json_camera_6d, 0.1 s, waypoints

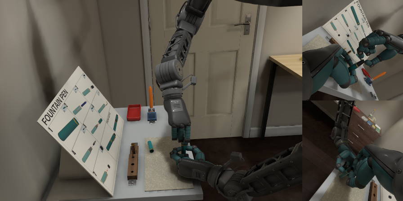R 98 128 799, 5 89 45, 15 44 -89, 12, tips 18 28 107, 18 66 108, 6 44 74, -10 40 66. L 102 155 826, -19 -43 88, 98 -14 14, 3, tips 18 -33 106, 19 -58 108, 6 -45 63, -10 -43 56. Base. Camera 559, -6 -90 -44
{"right": {"position": [0.098, 0.128, 0.799], "rotation": [0.988, -0.113, 0.106, 0.145, 0.436, -0.888], "gripper": 0.012, "thumb": [0.018, 0.028, 0.107], "index": [0.018, 0.066, 0.108], "middle": [0.006, 0.044, 0.074], "ring": [-0.010, 0.040, 0.066]}, "left": {"position": [0.102, 0.155, 0.826], "rotation": [-0.064, -0.893, -0.446, 0.979, -0.142, 0.144], "gripper": 0.003, "thumb": [0.018, -0.033, 0.106], "index": [0.019, -0.058, 0.108], "middle": [0.006, -0.045, 0.063], "ring": [-0.010, -0.043, 0.056]}, "base": [0.000, 0.000, 0.000]}

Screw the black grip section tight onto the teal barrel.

{"right": {"position": [0.083, 0.115, 0.796], "rotation": [0.999, -0.010, 0.032, 0.033, 0.484, -0.874], "gripper": 0.010, "thumb": [0.018, 0.031, 0.106], "index": [0.018, 0.064, 0.107], "middle": [0.006, 0.044, 0.073], "ring": [-0.010, 0.040, 0.065]}, "left": {"position": [0.102, 0.156, 0.828], "rotation": [-0.058, -0.899, -0.433, 0.979, -0.136, 0.149], "gripper": 0.000, "thumb": [0.018, -0.038, 0.105], "index": [0.020, -0.051, 0.104], "middle": [0.006, -0.044, 0.063], "ring": [-0.010, -0.043, 0.056]}, "base": [0.000, 0.000, 0.000]}
